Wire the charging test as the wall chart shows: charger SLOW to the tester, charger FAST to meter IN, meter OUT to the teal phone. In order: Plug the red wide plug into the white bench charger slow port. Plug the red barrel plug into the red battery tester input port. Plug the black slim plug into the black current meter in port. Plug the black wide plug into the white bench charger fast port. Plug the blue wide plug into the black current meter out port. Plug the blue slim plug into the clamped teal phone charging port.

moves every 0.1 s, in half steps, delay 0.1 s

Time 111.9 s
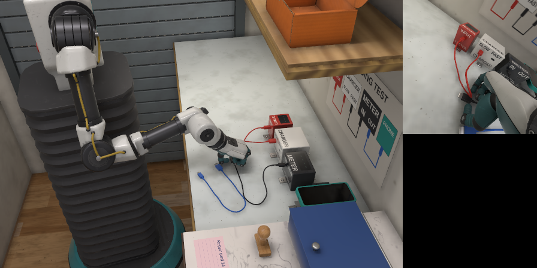C541 R520733483498599512599500517015t517526606i517568608m506543574r490540566l478539559e419692459

R500504500
hold
R499502503
hold
Rt499500501
Rt500505500i500495500
hold
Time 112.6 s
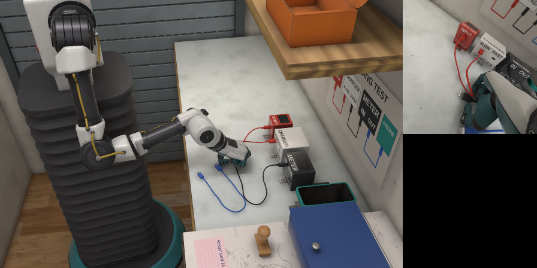C541 R520734483498599512599500517015t518526606i517568607m506543574r490540566l478539559e419692459

hold
Ri500495500
hold
Rt500502501i501495501
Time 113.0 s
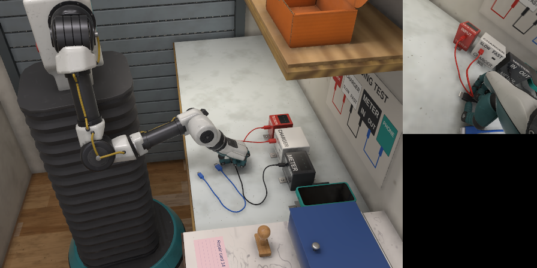C541 R520734483498599512599500517008t518530606i518563607m506543574r490540566l478539559e419693459

Rt500503501i501496501
Ri500500501
Rt501505497i501495496m500500499r500500499l500500499
Rt501512493i502488492m500500497r500500497l501500497
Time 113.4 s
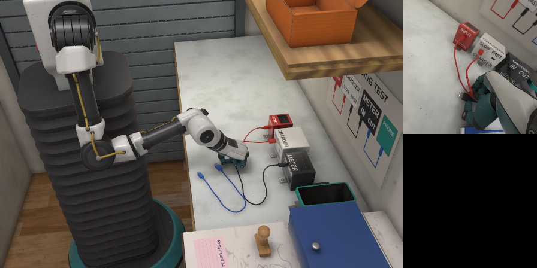C541 R520734483498599512599500517004t518532607i518560608m506543574r490540566l478539559e419692459

Rt502516491i503483489
Rm500500497r500500497l501501497
Rt502517491i504482490m500500497r500500497l501501498
Rt501517491m500500497r500500497l500500498
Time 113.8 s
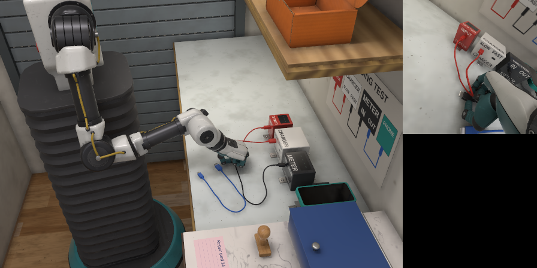C541 R520734483498599512599500517003t518533606i519560607m506543570r490540563l479540556e419692459

Rm500500497r500500497l500500498
hold
Ri504482489m500500497r500501497l500501498
hold
Rm500500497r500501498l500501498
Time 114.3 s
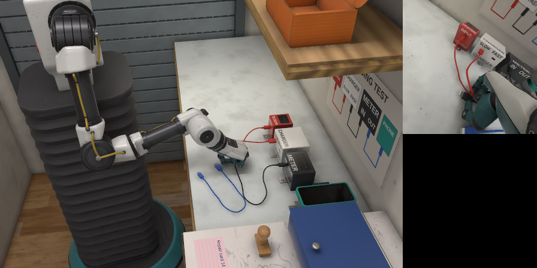C541 R520734483498599512599500517004t518533606i518559608m507544567r490541559l479540553e419692459

hold
R499500498m500501498r499501498l500501499
R502498493
R507496483
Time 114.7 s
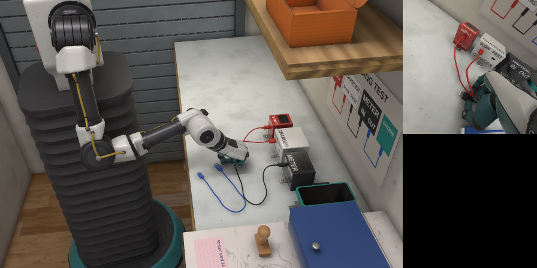C541 R520734483498599512599500517004t518533606i518559608m507544563r490542556l478541551e419692459

R512494474
R516488467
R518482462t501516491i504484490m500501500r500501499
R516468467t500511494i503488493m500501499l500500499
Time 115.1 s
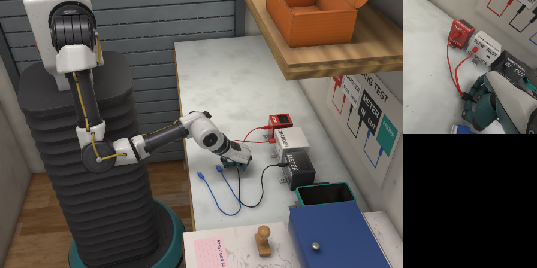C541 R522733477498599512599500517004t518533607i518559608m507545563r490542556l478542551e421690454

R509454482t499507496i502491495r500501499
R506438498500506500500
R507432508500516500500
R517436511501538502500
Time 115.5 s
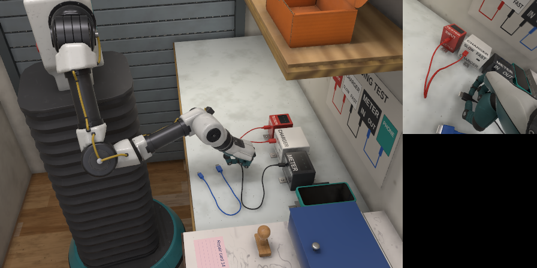C541 R525724474498599512599500514004t518533606i519559609m507545562r490543555l478542550e424686446

R527450516501566504500
R534464518502588506500t501508496i502490494m500500501l501500501
R539472520502600506500t501510495i502488493r500500501
R539480520501604508500t501512494i502486492
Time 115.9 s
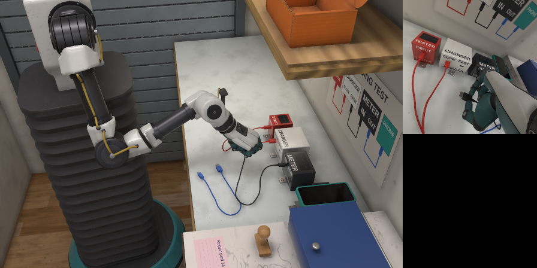C541 R530715476502599514595502470004t518533606i519559609m507545562r490543555l478542550e429691460

R539486520500606506500t501514493i502485491
R539492520498604505500t502515491i503483489
R542500523494604502500t502517490i504482488
R542512523492592501500
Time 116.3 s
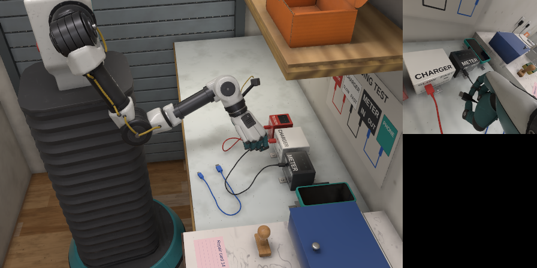C541 R538713479507599511554506416004t518533606i519559608m507545563r490543556l478542551e443692486

R540528522491574499500i504482488
R531542516491550499500
R522548509495526498500
R512540504
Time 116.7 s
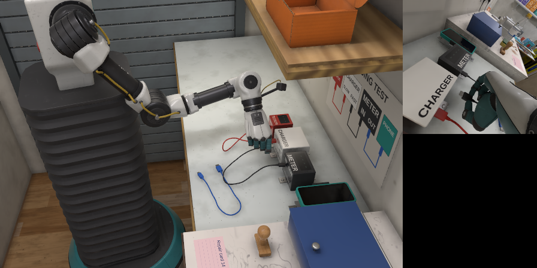C541 R545720482511599502511500401004t518533606i518559608m507545563r490543556l478542551e457684499

R504520501499502498500
Rt501513493i503485491m500500499r500500499
Rt500508496i502489494r500501499l500501499
Rt500507496i501491494
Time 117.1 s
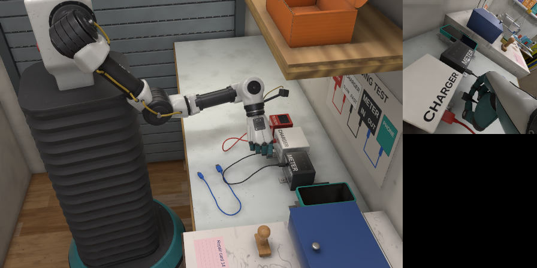C541 R547724482512599501509500400004t518533606i519559609m507545562r490543556l478542551e459683500

hold
Rl500499500
R501496502
R507494502
R511492502498500501500
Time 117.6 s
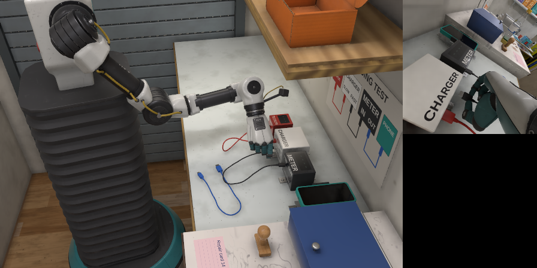C541 R547724482512599501509500400004t518533606i518559608m507545562r490544555l478542550e459683500

R513492502
R511496502
R509496501
R507496502499502498500
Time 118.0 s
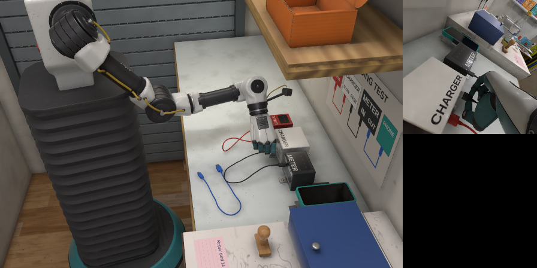C541 R550724482511599500509499400004t518533606i518560608m507545562r490544555l478542550e461681501

R505496502499506498500
R508496504500508500500
R510494505500510500500t500508496i502490494m500500501r500499500l501500501
R512492504500512500500t501510495i503488493
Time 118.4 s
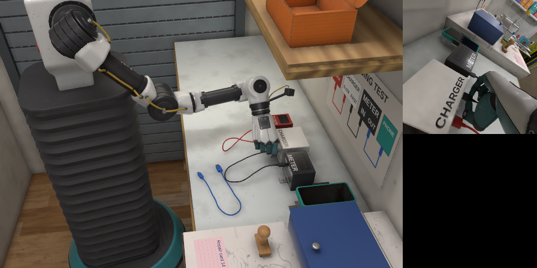C541 R551724482512599500506499400004t517533606i518560608m507545562r490544555l478542550e464679501

R512494504499514498500t502511494i503486491
R514494504500512500500t504513493i503484490
R517496505t504514492i501483489
R518494504t505516491i502482488
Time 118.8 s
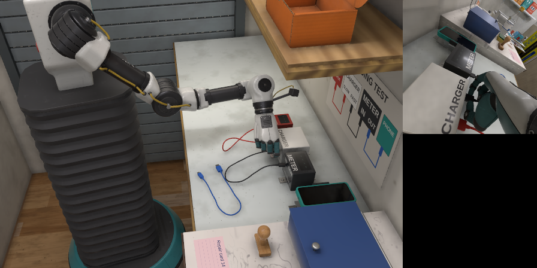C541 R552723482511599498498499400004t515534606i520560608m507545563r490543556l478542551e467675502

R518496504501500497500
R518494504t506516491
R518494504
R517494505
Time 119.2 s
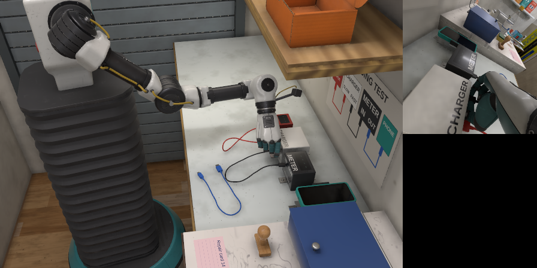C541 R554723483511599499497499400004t514534606i518560608m507545563r490543556l478542551e469673503

hold
R512494504500500500500
hold
hold
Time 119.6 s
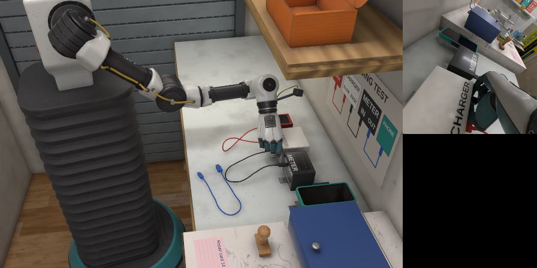C541 R555723483511599499496499400004t514534606i518560608m507545563r490543556l478542551e471672503

R510494505499502498500t507516491
R512494504499504498500
R515494505500506500500
hold
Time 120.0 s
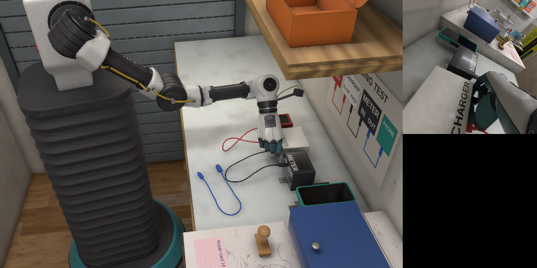C541 R555723483511599498495498400004t514534606i518560608m507545563r490543556l478542551e471672503

R515494505502504499500t508517491
hold
R512494504499502498500
hold
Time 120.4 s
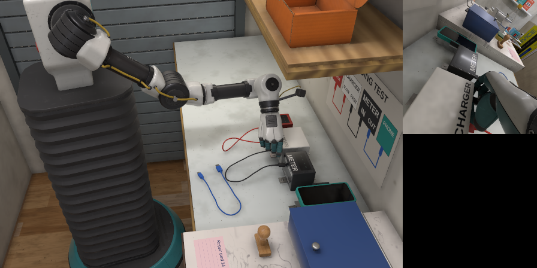C541 R556723483511599499492499400004t514534606i518560608m507545563r490543556l478542551e473670503

hold
hold
R506494504502494499500t505509496i502490495
R501494504502490499500t500501500i500499500
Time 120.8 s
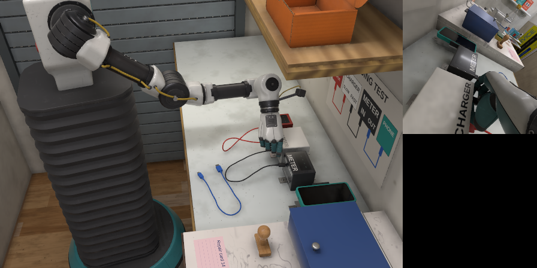C541 R556723483511599498492499400004t514534606i518560608m507545563r490543556l478542551e473670503

R494494502500486500500t500498501i500502500
R488496502500484500500t500496500i500503500
R479500501500482500500
R474504499502484499500
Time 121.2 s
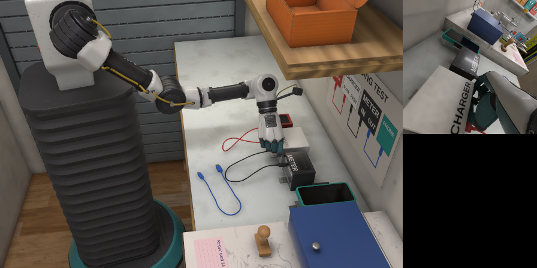C541 R555723483512599500502500400007t514532606i518562609m507545563r490543556l478542551e469674502

R478506499502488499500t499498500
R487506500
hold
R497502503498498501500t499499501
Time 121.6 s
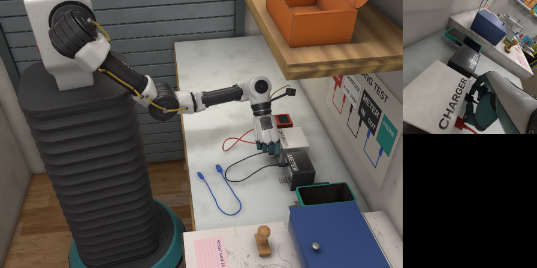C541 R552724483512599502509501400009t514530606i518563609m507545563r490543556l478542551e464679501

hold
hold
R496500501t499498500
Rt504504500i501494499m500498511r500497510l501497509
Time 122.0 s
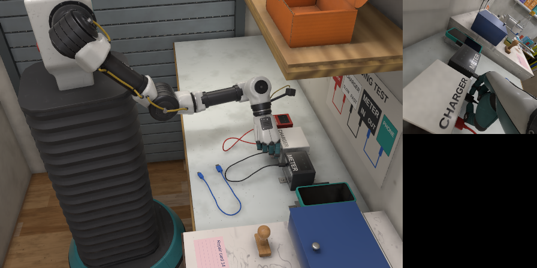C541 R552724483512599501510500400009t513530606i518563609m507545563r490543556l478542551e464679501

hold
Ri500494499
Rt502501499i500496498
Rt503509495i502490494m500500498r500501498l500501498
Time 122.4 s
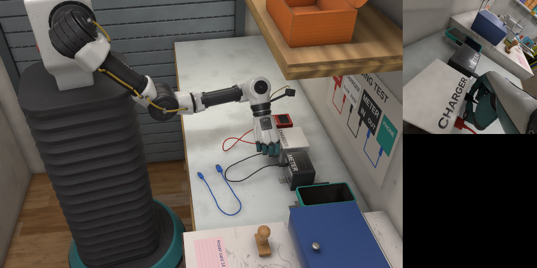C541 R552724482512599501510500400004t515532607i518559609m507543573r490540565l479539560e464679501

Rt503516491i503485489m500500497r500500497l501500497
Rt503517490i503484489m500500497r500500497l501500497
Rt503517491i503482490m500500497r500500497l501500497
R501494504500504500500m500500497r500500497
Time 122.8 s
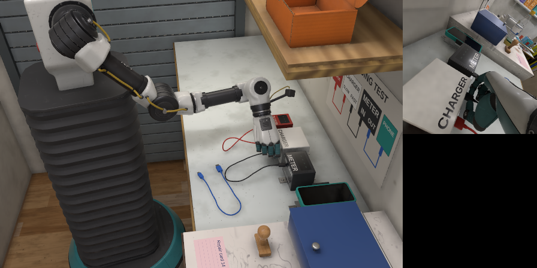C541 R552725482512599501510500400002t516534605i520558607m507543570r490540562l479539557e463679501

R504494505500508500500m500500497r500500497l500500498
R506496506500514500500m500500497r500500497l500500498
R510496505499516498500
R513496506499518498500i504482489m500500497r500501498l500501498
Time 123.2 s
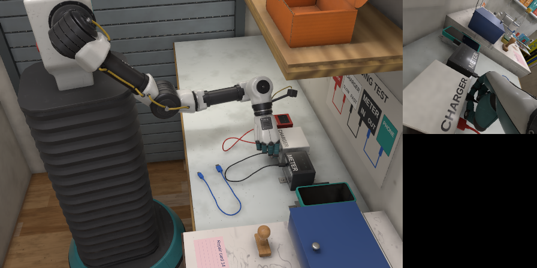C541 R552724483511599500503500400001t514534605i518558608m507543567r490540559l479539554e465677501

R517496507500518500500
R520494508500518500500
R522494507502514499500m500501498r499501499l500501499
R522494509501508497500
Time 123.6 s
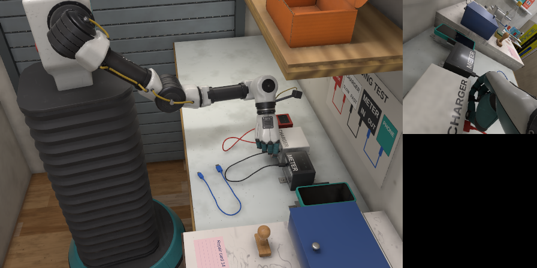C541 R553724483512599499491500400001t512535605i518559608m507544564r490541557l479540552e470673503

R520496508
R520496508m500501500r500501499l500501499
hold
hold
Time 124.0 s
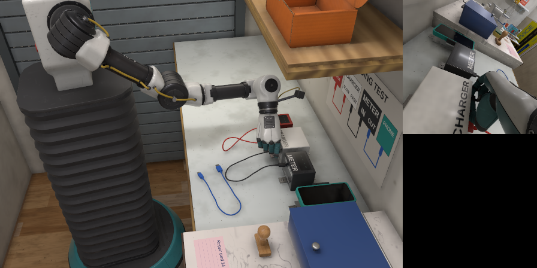C541 R554724483512599499488500401001t511536604i518559608m507545563r490542556l478541551e472670503

hold
R511494507502492499500t506511495i503486492r500501500
R508494506506484500500t502504499i501494498r500501500
R503494503508480499500t500499500i500501500r500499500
R503494501510482499500t500497500i500502500r500499500
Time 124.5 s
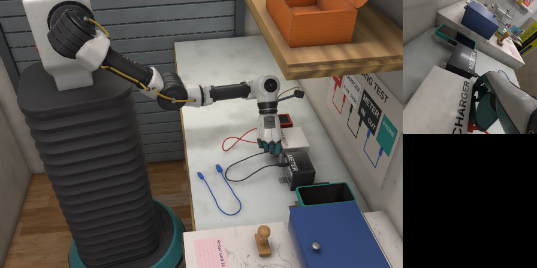C541 R555724483512599501492502400002t511536605i518560609m507545563r490543556l478542551e471672503

R498490501506488500500t500495500i500503499
R494484500504492501500t502492500i499508499m500499505r500499504l500499504
R489478500t505490501i499508498m500499506l500499503
R486470496t505494502i499505499m500500506r500499507l501498506
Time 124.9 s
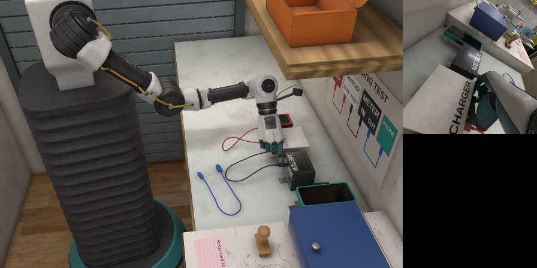C541 R555723484512599507502507400009t511530605i518565608m507545564r490541557l478541552e468675501

R486462496500498500500t504499502i500500499m500500506l500499503
R484456497498496501500t502501501m500499505r500500504l500500503
R483450500496484501500i500498501r500500502l500500502
R484444502496468499500i500499501r500500502
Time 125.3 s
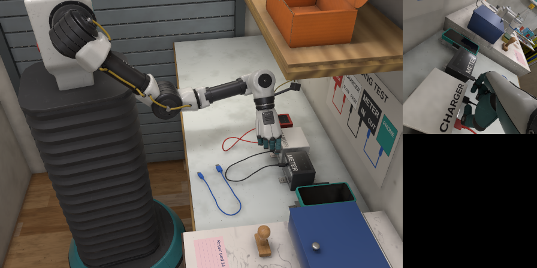C541 R553717483512599507504507400016t517525607i517569607m507544572r490540564l478540557e466677500

R494446500493452498500
R504454501493442498500m500500501l501500501
R513464500493446498500
R513474502495458498500
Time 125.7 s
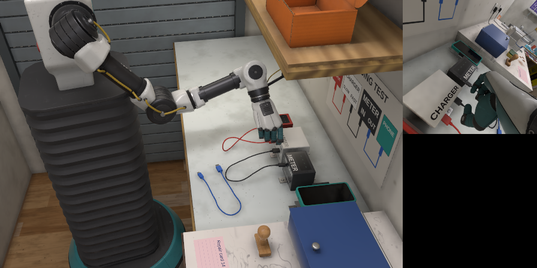C541 R552708483510599507531503405015t517526607i517568608m507543574r490540566l478539559e462681498

R508484504495476498500
R501492504
hold
hold
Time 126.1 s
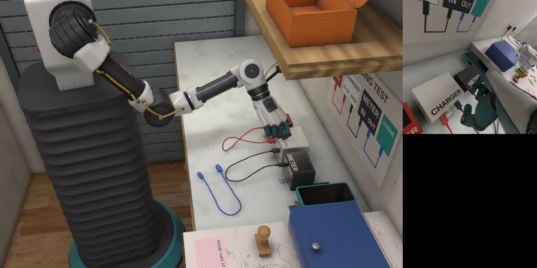C541 R554704483510599505549500413015t517526607i517568608m507543574r490540566l479540559e460682497

hold
hold
B499494499
B498483497
B496471495
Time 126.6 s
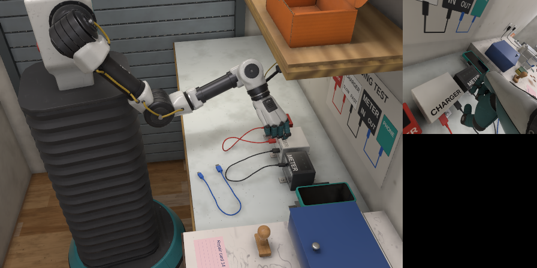C541 R554704482510599505549499413015t517526607i517568608m507543574r490540566l479540559e460682496

B494463493
B493458493
B494459493
B495464493
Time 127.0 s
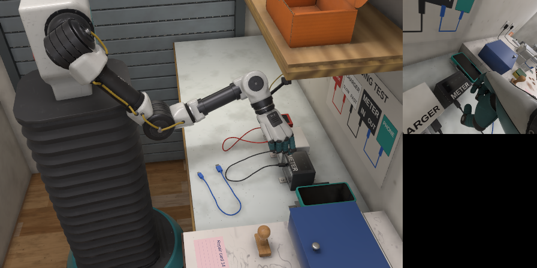C541 R555705462510599505547500412015t517526607i517568608m507543574r490540566l479540559e461682481

B496473494
B498484497
hold
hold
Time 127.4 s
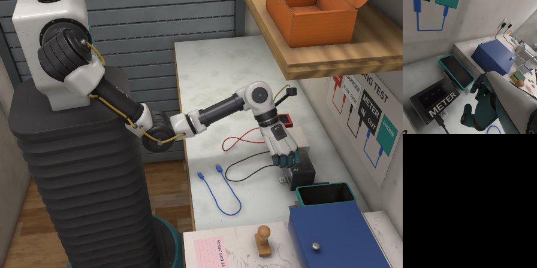C541 R555705451510599506546500411015t517526607i517568608m507543574r490540566l479540559e462682469

R499496503500500500500
R499498496
hold
hold
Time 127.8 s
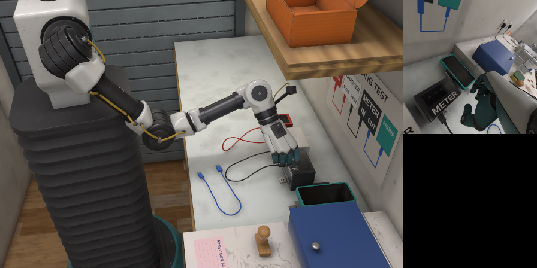C541 R555704452510599505546500411015t517526607i517568608m507543574r490540566l479540559e462682468

hold
hold
hold
R482502510501484502500
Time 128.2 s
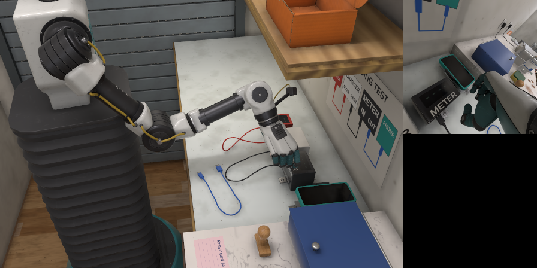C541 R555705451510599506546500411015t517526607i517568608m507543574r490540566l479540559e462682468

R464512517501466504500
R438522528503444503500
R420528537503430503500
R404532547503416503500
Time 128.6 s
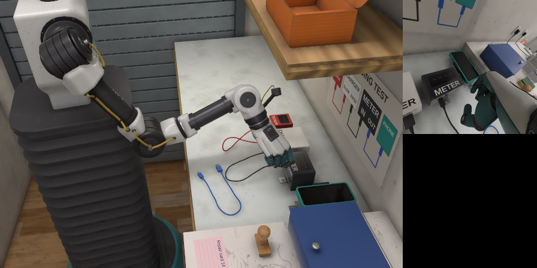C541 R548708455506599509568502426015t517526607i517568608m507543574r490540566l479540559e455687467

R395534552503408503500
R390534556502402499500
R390534556503402497500
R396532554502408495500
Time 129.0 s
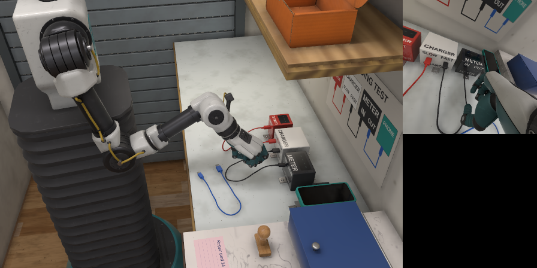C541 R527715465499599511598504479015t517526607i517568608m507543574r490540566l479540559e433695461

R405530549502418495500
R427528539501438496500
R452526526501458497500
R476516515502478499500
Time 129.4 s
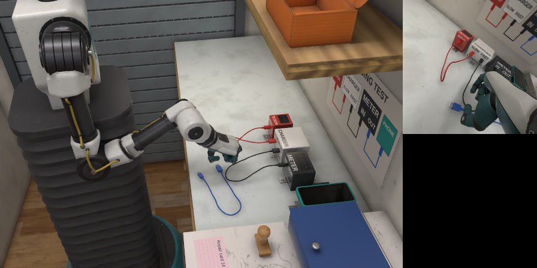C541 R510721474497599510596500528015t517526607i517568608m507543574r490540566l479540559e416697455

hold
hold
hold
hold
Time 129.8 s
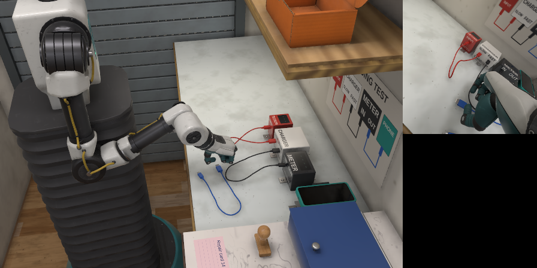C541 R508722475496599511594500534015t517526607i517568608m507543574r490540566l479540559e413697453

R501500502
R501500504
R501500504
hold
R501498502
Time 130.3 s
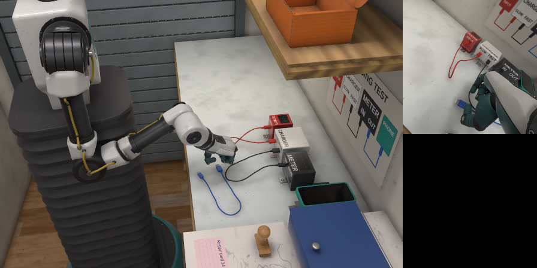C541 R509723475496599511594500534015t517526607i517568608m507543574r490540566l479540559e413697453

R501498502
hold
R499506503
R496520506500502500500
R493532509
R492538513
